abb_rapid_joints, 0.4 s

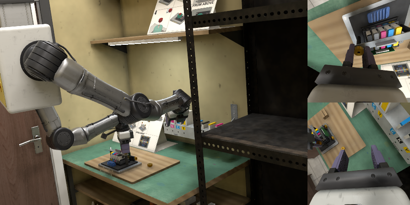R joints 50 -7 -33 42 58 -63 119, 660 87 246, 15 69 -71, 98 -21 0, 62. L joints 9 -8 10 93 -10 -100 155, 447 241 112, 0 0 -100, 25 97 0, 24. Torso joints 604. Base. Camera -185 -1355 678, 45 87 -20, 87 -47 -10
T_ROB_R: MoveAbsJ [50.0,-7.4,-32.9,41.6,58.0,-62.6,119.3], vmax, fine, tool0;
T_ROB_R: g_MoveTo 61.8;
T_ROB_L: MoveAbsJ [8.7,-8.1,10.0,92.8,-9.6,-100.2,155.3], vmax, fine, tool0;
T_ROB_L: g_MoveTo 24.4;
Set_torso [604.2];
Set_base [0.0,0.0,0.0];

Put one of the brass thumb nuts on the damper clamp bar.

T_ROB_R: MoveAbsJ [50.0,-7.4,-32.9,41.5,58.0,-62.6,119.2], vmax, fine, tool0;
T_ROB_L: MoveAbsJ [8.0,-4.4,6.1,92.9,-5.2,-100.1,142.6], vmax, fine, tool0;
T_ROB_L: g_MoveTo 14.6;
Set_base [0.0,-0.1,0.0];
